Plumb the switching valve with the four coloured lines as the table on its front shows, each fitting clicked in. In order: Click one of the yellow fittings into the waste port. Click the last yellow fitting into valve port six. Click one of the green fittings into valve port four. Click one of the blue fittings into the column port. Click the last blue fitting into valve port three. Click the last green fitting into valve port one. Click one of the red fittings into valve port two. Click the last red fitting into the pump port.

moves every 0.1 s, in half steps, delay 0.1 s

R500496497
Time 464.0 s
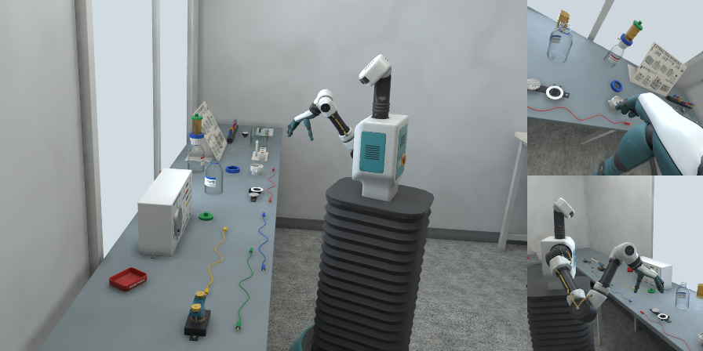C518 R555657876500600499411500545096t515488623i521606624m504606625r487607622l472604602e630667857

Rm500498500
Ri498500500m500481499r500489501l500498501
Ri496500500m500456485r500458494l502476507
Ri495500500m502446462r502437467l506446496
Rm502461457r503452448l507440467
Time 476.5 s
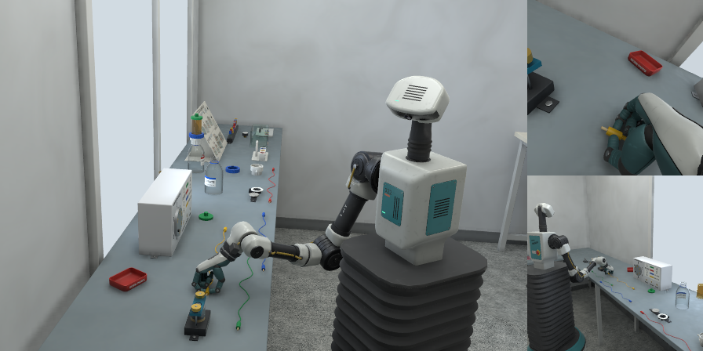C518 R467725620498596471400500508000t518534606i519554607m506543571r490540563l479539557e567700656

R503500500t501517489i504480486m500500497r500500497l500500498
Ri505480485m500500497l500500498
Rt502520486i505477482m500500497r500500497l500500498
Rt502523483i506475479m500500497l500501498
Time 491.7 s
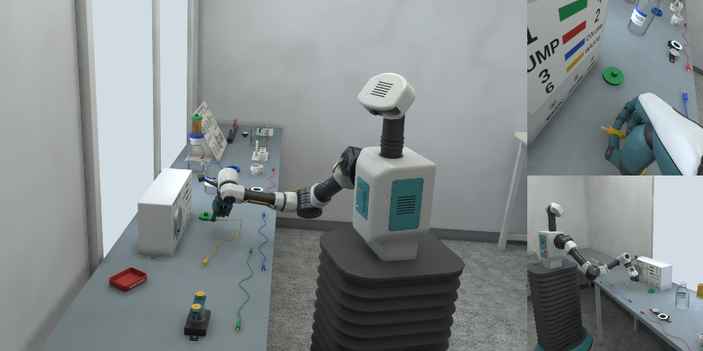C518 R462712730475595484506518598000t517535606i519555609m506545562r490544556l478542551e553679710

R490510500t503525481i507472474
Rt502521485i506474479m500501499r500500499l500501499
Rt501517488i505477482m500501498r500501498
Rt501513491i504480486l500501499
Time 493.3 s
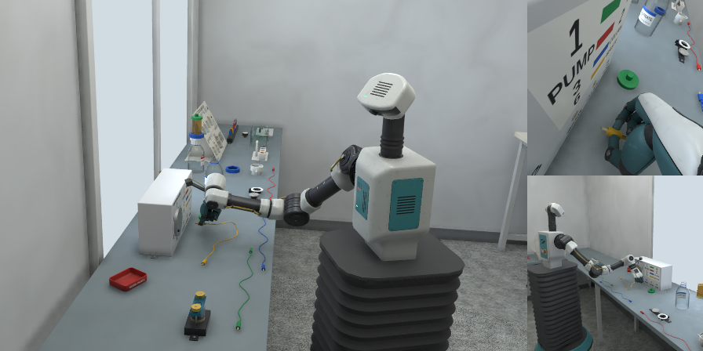C518 R449716731473595486510518598001t517534607i519555609m506546562r490544555l477542550e538679696

R480494500500502503500
R493494500
hold
hold
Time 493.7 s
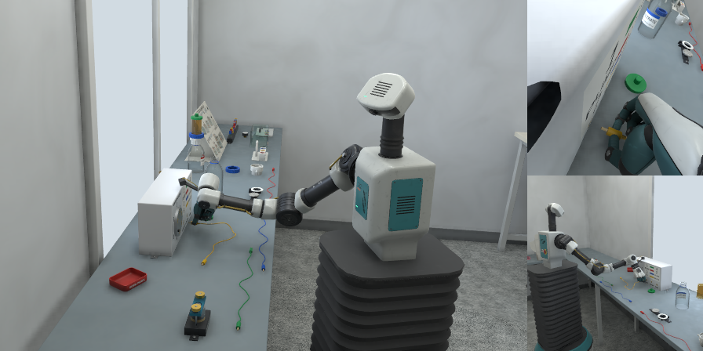C518 R445716732472595486511517598001t517534607i519555609m506545563r490543556l478542550e535678694

hold
hold
hold
R502494501
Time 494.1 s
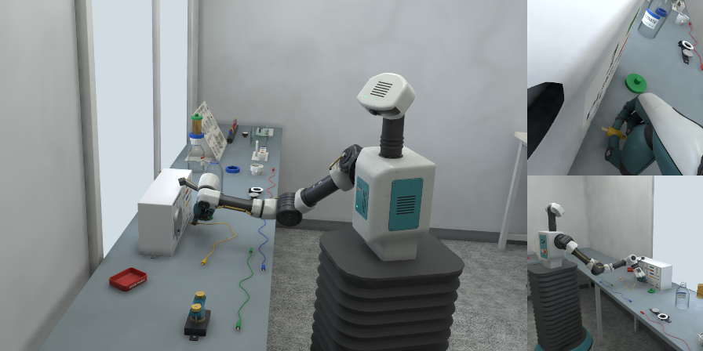C518 R445716732472595486511517598001t517534607i519555609m506545563r490543556l478542550e535678694

hold
hold
hold
hold
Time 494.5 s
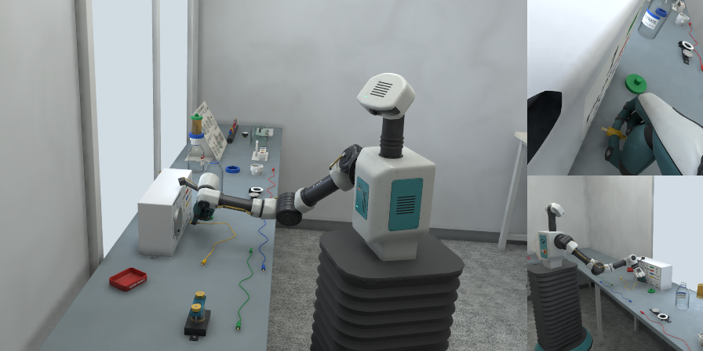C518 R445716732472595486511517598001t517534607i519555609m506545563r490543556l478542550e534678694

R502496497
hold
hold
hold
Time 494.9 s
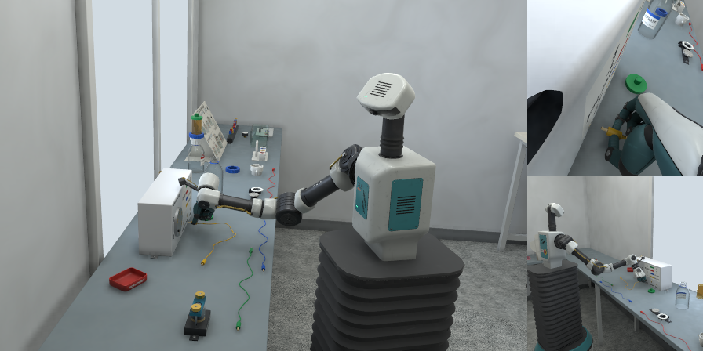C518 R445716732472595486511517598001t517534607i519555609m506545563r490543556l478542550e534678694

R494496498
R487496498
R481496499
R484496498
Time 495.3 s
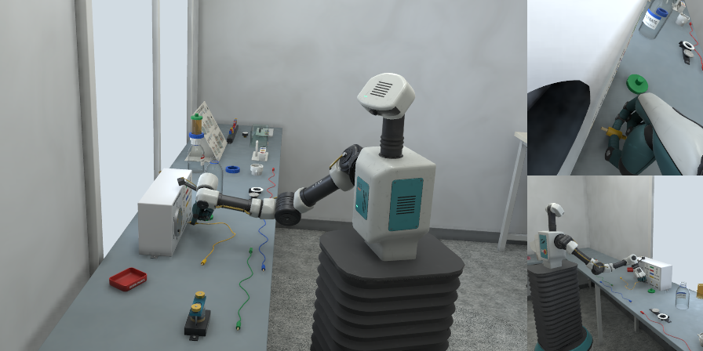C518 R443716732472595486511517598001t517534607i519555609m506545563r490543556l478542550e532677692

R486496499
R490496500
R493494500
R494494498500502500500
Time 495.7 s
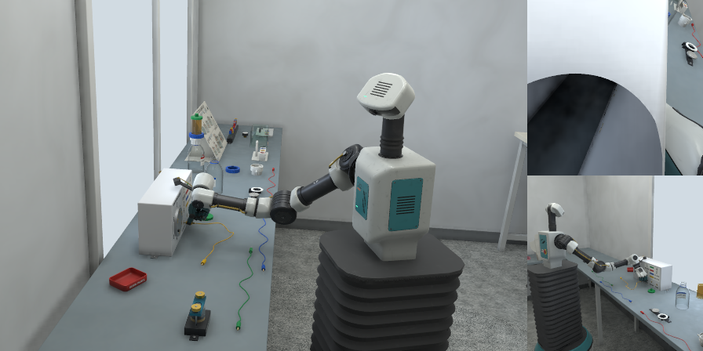C518 R440716732472595486511517598001t517534606i519555609m506545563r490543556l478542550e529675690

R492494497t502518488i505478483
R492496497500504500500t503521485i506476480
Rt503524483i506474477
Rt504526480i507472474
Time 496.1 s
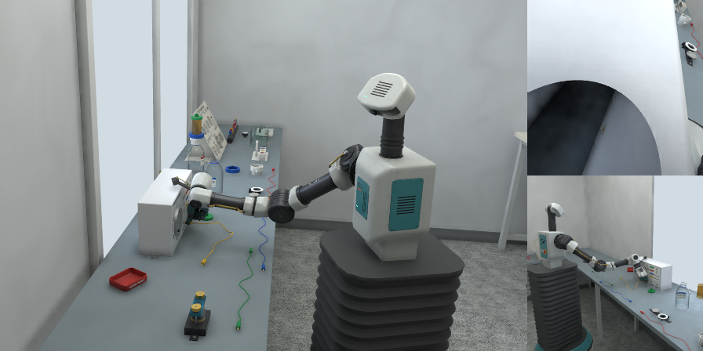C518 R439716732472595487513517598000t517534606i519555608m506545563r490543556l478542550e527673689

Rt505527479i508471473
hold
hold
R494496501500502500500
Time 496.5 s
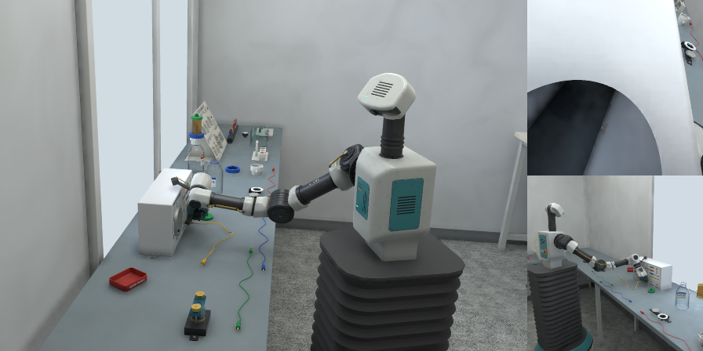C518 R439716732472595487513517598000t517535606i519555609m506545563r490543556l478542550e527673689

R493496500
R490494500500504500500
R490494500500504500500
R487494501500506500500
